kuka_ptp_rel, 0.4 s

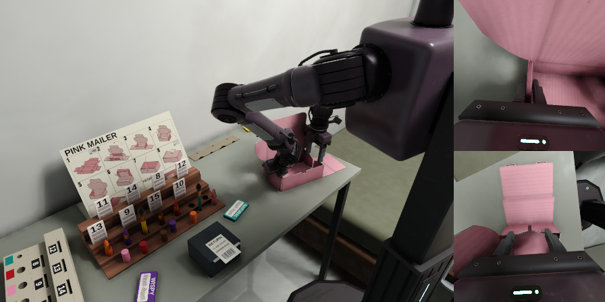R joints 60 29 -92 86 -70 -25 54, 425 -104 854, 1 0 -100, -100 1 -1, 64. L joints 66 27 -125 93 -18 -53 -46, 456 93 811, 57 -2 -82, -3 -100 0, 13. Torso joints 859. Base. Camera -390 720 1606, 74 -38 -55, -46 -89 -1

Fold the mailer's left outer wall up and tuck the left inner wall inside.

R: PTP_REL {A1 -0.02, A2 0.06, A3 -0.01, A4 0.15, A5 0.01, A6 -0.08, A7 0.08}
R: GRIP(65.1)
L: PTP_REL {A1 0.63, A2 0.76, A3 0.33, A4 1.43, A5 -0.37, A6 -0.67, A7 -0.03}
L: GRIP(9.7)
